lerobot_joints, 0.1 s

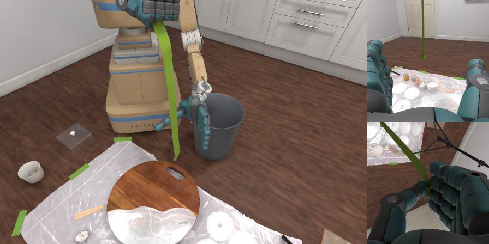R joints 101 2 52 18 -94 -22, 805 106 960, 56 30 -77, 38 73 57, 0, tips 0 -11 182, 43 13 183, 14 13 183, -14 13 183, -43 13 183. L joints 22 12 68 -53 28 152, 728 175 513, 89 -46 0, -46 -89 0, 156, tips 0 97 180, 43 -93 183, 14 -93 183, -14 -93 183, -43 -93 183. Torso joints 214. Camera 1235 99 1095, -69 11 -72, 15 99 0
{"right_j1.pos": 100.9, "right_j2.pos": 1.6, "right_j3.pos": 51.7, "right_j4.pos": 17.6, "right_j5.pos": -93.8, "right_j6.pos": -22.3, "right_grip.pos": 0, "right_thumb_x.pos": 0.0, "right_thumb_y.pos": -11.3, "right_thumb_z.pos": 181.9, "right_index_x.pos": 42.7, "right_index_y.pos": 13.4, "right_index_z.pos": 183.3, "right_middle_x.pos": 14.2, "right_middle_y.pos": 13.4, "right_middle_z.pos": 183.3, "right_ring_x.pos": -14.2, "right_ring_y.pos": 13.4, "right_ring_z.pos": 183.3, "right_little_x.pos": -42.7, "right_little_y.pos": 13.4, "right_little_z.pos": 183.3, "left_j1.pos": 22.1, "left_j2.pos": 11.5, "left_j3.pos": 67.9, "left_j4.pos": -53.3, "left_j5.pos": 28.3, "left_j6.pos": 151.7, "left_grip.pos": 100, "left_thumb_x.pos": 0.0, "left_thumb_y.pos": 96.6, "left_thumb_z.pos": 180.2, "left_index_x.pos": 42.7, "left_index_y.pos": -93.4, "left_index_z.pos": 183.4, "left_middle_x.pos": 14.2, "left_middle_y.pos": -93.4, "left_middle_z.pos": 183.4, "left_ring_x.pos": -14.2, "left_ring_y.pos": -93.4, "left_ring_z.pos": 183.4, "left_little_x.pos": -42.7, "left_little_y.pos": -93.3, "left_little_z.pos": 183.4, "t1.pos": 213.7}

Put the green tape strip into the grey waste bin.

{"right_j1.pos": 100.9, "right_j2.pos": 1.6, "right_j3.pos": 51.7, "right_j4.pos": 17.6, "right_j5.pos": -93.8, "right_j6.pos": -22.3, "right_grip.pos": 0, "right_thumb_x.pos": 0.0, "right_thumb_y.pos": -10.3, "right_thumb_z.pos": 179.9, "right_index_x.pos": 42.7, "right_index_y.pos": 13.1, "right_index_z.pos": 183.2, "right_middle_x.pos": 14.2, "right_middle_y.pos": 13.1, "right_middle_z.pos": 183.2, "right_ring_x.pos": -14.2, "right_ring_y.pos": 13.1, "right_ring_z.pos": 183.2, "right_little_x.pos": -42.7, "right_little_y.pos": 13.1, "right_little_z.pos": 183.2, "left_j1.pos": 22.1, "left_j2.pos": 11.5, "left_j3.pos": 67.9, "left_j4.pos": -53.3, "left_j5.pos": 28.3, "left_j6.pos": 151.7, "left_grip.pos": 100, "left_thumb_x.pos": 0.0, "left_thumb_y.pos": 96.6, "left_thumb_z.pos": 180.2, "left_index_x.pos": 42.7, "left_index_y.pos": -93.4, "left_index_z.pos": 183.4, "left_middle_x.pos": 14.2, "left_middle_y.pos": -93.4, "left_middle_z.pos": 183.4, "left_ring_x.pos": -14.2, "left_ring_y.pos": -93.4, "left_ring_z.pos": 183.4, "left_little_x.pos": -42.7, "left_little_y.pos": -93.4, "left_little_z.pos": 183.4, "t1.pos": 213.7}
